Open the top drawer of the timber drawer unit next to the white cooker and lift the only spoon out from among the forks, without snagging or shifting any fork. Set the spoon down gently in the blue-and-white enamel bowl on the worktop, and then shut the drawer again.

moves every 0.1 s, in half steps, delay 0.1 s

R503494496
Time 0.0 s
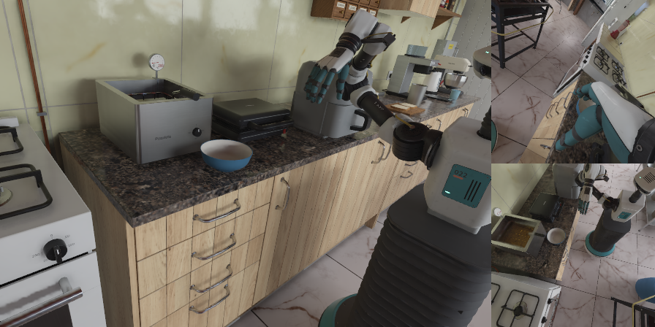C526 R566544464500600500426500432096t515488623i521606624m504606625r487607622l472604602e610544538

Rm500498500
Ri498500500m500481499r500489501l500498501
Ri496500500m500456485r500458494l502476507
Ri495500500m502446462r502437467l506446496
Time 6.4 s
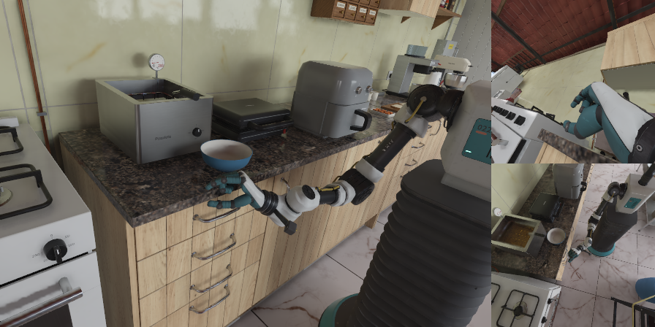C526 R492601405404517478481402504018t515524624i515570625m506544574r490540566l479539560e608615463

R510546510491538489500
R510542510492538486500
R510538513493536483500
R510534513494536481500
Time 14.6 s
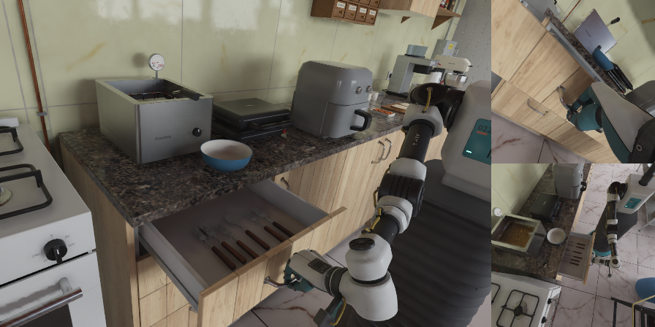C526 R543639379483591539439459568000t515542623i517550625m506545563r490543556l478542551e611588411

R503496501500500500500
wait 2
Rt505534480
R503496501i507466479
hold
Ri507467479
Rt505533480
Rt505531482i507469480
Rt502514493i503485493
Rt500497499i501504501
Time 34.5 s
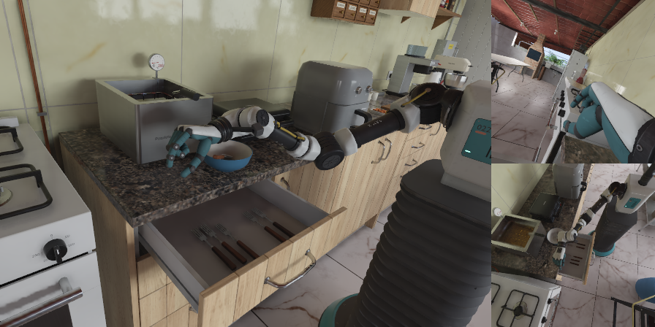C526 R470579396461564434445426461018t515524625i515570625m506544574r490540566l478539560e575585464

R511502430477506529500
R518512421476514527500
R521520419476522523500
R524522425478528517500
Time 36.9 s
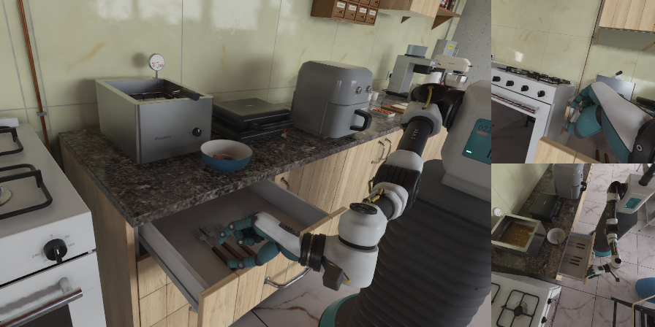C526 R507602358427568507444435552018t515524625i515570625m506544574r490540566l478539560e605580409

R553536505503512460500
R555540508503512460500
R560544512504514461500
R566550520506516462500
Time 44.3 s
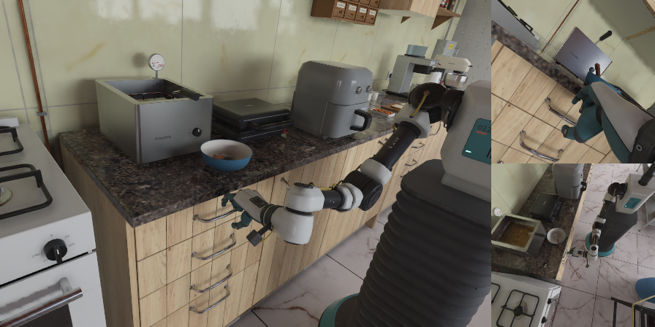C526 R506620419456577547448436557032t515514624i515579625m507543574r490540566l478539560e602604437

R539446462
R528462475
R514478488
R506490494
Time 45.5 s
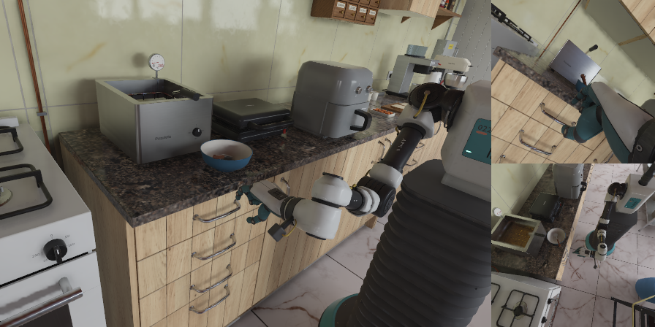C526 R513611412457577547448436557032t515514624i515579625m507543574r490540566l478539560e606604432

done
